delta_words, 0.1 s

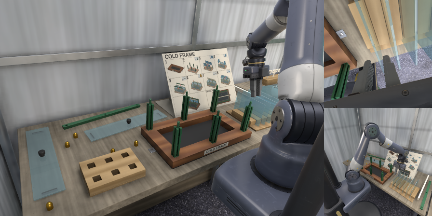R 434 360 880, 13 96 -26, 88 0 47, 20. Base. Camera 504, 3 46 89, 100 -6 0

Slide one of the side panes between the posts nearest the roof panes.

R down 25 away 1 tipaway 0 B500500500
